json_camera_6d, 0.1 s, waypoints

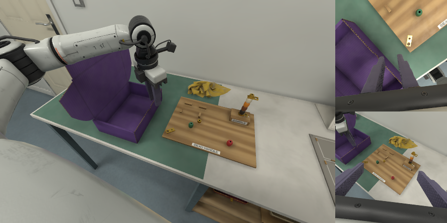R 298 -12 186, -21 -11 97, 98 -8 20, 128. L -51 -47 563, 6 60 80, 61 61 -51, 30. Base. Head 27 47. Camera 555, 0 -68 -73
{"right": {"position": [0.298, -0.012, 0.186], "rotation": [-0.051, -0.991, -0.123, 0.977, -0.075, 0.199], "gripper": 0.128}, "left": {"position": [-0.051, -0.047, 0.563], "rotation": [0.792, -0.514, 0.330, 0.608, 0.611, -0.508], "gripper": 0.030}, "base": [0.000, 0.000, 0.000], "head": [0.470, 0.820]}

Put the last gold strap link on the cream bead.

{"right": {"position": [0.298, -0.012, 0.186], "rotation": [-0.051, -0.991, -0.124, 0.977, -0.075, 0.200], "gripper": 0.128}, "left": {"position": [0.002, 0.022, 0.598], "rotation": [0.865, -0.402, 0.299, 0.500, 0.651, -0.571], "gripper": 0.030}, "base": [0.000, 0.000, 0.000], "head": [0.468, 0.820]}
